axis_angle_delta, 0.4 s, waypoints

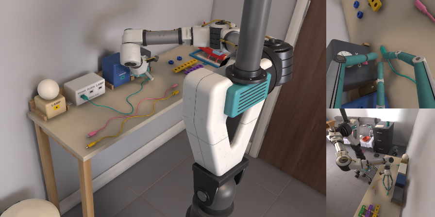R 701 -345 39, 36 -65 -67, -33 59 -74, 15, tips 0 -14 200, 12 7 199, -12 7 199. Base. Camera -318 578 831, 56 -59 -58, -68 -73 8

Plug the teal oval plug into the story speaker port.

position: 0.3 -1.1 -2.6; rotation: 0.02 0.03 -1.00 2.5; gripper: 1.4; thumb: 0.0 0.0 0.0; index: 0.0 0.0 0.0; middle: 0.0 0.0 0.0
base: 0.0 0.0 0.0
